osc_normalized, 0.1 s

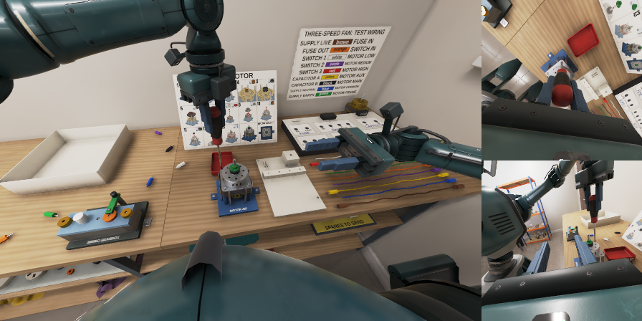R 326 -215 240, 0 100 0, 100 0 0, 48. L 454 -8 257, 0 -1 -100, 62 -78 1, 29. Base. Head -10 45. Camera 109 -14 472, 70 -12 -71, -17 -99 0

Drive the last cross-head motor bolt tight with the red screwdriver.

[0.000, 0.000, 0.000, 0.000, 0.000, 0.000, 0.12, -0.004, -0.001, -0.003, -0.001, 0.008, 0.345, 1.00, 0.000, 0.000, 0.000, 0.000, 0.000]
